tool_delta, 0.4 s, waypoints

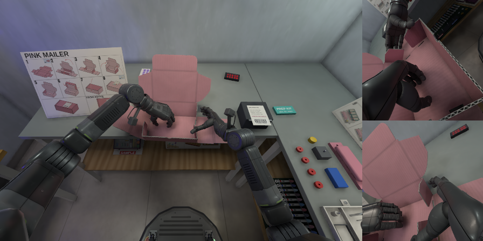R 62 535 421, -89 38 24, 33 20 92, 96, tips 17 -37 106, 21 130 107, 4 131 109, -13 130 104, -31 125 83. L -87 578 427, -6 99 14, -100 -6 3, 37, tips 15 -21 124, 21 -75 125, 4 -72 125, -12 -73 122, -27 -75 109. Base. Head 0 50. Camera 1378, 0 79 61, 100 0 0

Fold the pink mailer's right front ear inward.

R501525514509500495500t498501500i500500499m500500500r500500500l500499501 L503499508499501500506t500500500i501488501m500499500r500500499l500499500 B500500500 E499500
